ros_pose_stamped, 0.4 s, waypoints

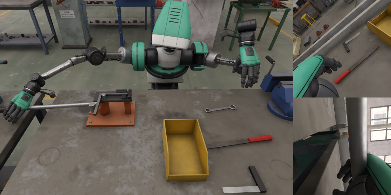R 624 -807 45, 44 -62 -65, 90 33 29, 22, tips 16 28 125, 21 65 125, 4 65 125, -12 65 122, -27 68 109. L 566 263 242, 1 0 -100, -100 -1 -1, 96, tips 15 12 123, 21 -106 124, 4 -106 125, -13 -107 122, -28 -104 102. Camera 1270 -164 707, -77 1 -64, 1 100 0
right_pose: {position: {x: 0.6237, y: -0.8067, z: 0.0447}, orientation: {x: 0.566, y: 0.709, z: -0.118, w: 0.403}}
right_gripper: {position: 0.0218}
right_thumb: {thumb_x: 0.0158, thumb_y: 0.0283, thumb_z: 0.1245}
right_index: {index_x: 0.0214, index_y: 0.0651, index_z: 0.1251}
right_middle: {middle_x: 0.0042, middle_y: 0.0651, middle_z: 0.1253}
right_ring: {ring_x: -0.0124, ring_y: 0.0648, ring_z: 0.1217}
right_little: {little_x: -0.0274, little_y: 0.0678, little_z: 0.1092}
left_pose: {position: {x: 0.5656, y: 0.2628, z: 0.2417}, orientation: {x: -0.709, y: 0.705, z: -0.002, w: 0.002}}
left_gripper: {position: 0.0960}
left_thumb: {thumb_x: 0.0151, thumb_y: 0.0120, thumb_z: 0.1231}
left_index: {index_x: 0.0211, index_y: -0.1057, index_z: 0.1242}
left_middle: {middle_x: 0.0040, middle_y: -0.1062, middle_z: 0.1253}
left_ring: {ring_x: -0.0125, ring_y: -0.1069, ring_z: 0.1215}
left_little: {little_x: -0.0281, little_y: -0.1044, little_z: 0.1022}

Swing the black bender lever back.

right_pose: {position: {x: 0.6418, y: -0.7988, z: 0.0443}, orientation: {x: 0.574, y: 0.703, z: -0.148, w: 0.393}}
right_gripper: {position: 0.0074}
right_thumb: {thumb_x: 0.0154, thumb_y: 0.0383, thumb_z: 0.1230}
right_index: {index_x: 0.0214, index_y: 0.0643, index_z: 0.1251}
right_little: {little_x: -0.0270, little_y: 0.0670, little_z: 0.1092}
left_pose: {position: {x: 0.5656, y: 0.2630, z: 0.2411}, orientation: {x: -0.709, y: 0.705, z: -0.002, w: 0.002}}
